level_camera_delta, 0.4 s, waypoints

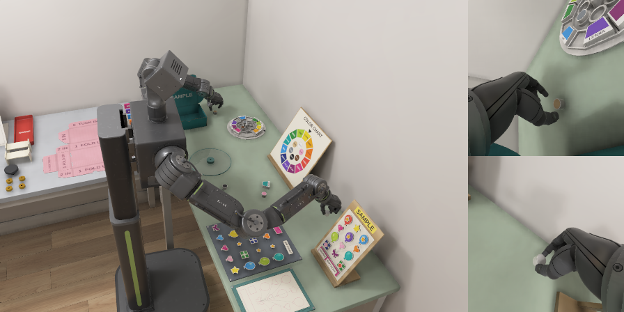R 431 1200 1130, 0 100 0, 96 1 26, 9, tips 13 23 104, 13 52 105, 5 38 53, -8 36 47, -19 35 43. L -45 1230 1900, -16 95 27, -86 0 -51, 22, tips 13 -15 104, 13 -64 105, 6 -37 62, -9 -34 55, -18 -33 50. Base. Camera 1265, 3 64 77, 100 -5 0

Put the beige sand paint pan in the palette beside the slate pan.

R500500500500500500491t501511497i502489497m500500500r500500500l500499501 L501521501500500499490t499493500i499507500m500500500r500500500l500500500 B500500500
